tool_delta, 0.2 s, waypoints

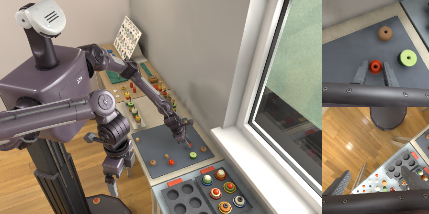R -123 688 477, 0 100 0, 27 0 96, 110. L 158 1132 1002, 50 86 -5, -11 0 -99, 31. Base. Camera 1166, 0 65 76, 100 0 0

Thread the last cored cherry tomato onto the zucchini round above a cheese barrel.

R500500500500500500500 L500500500500500500496 B500500500
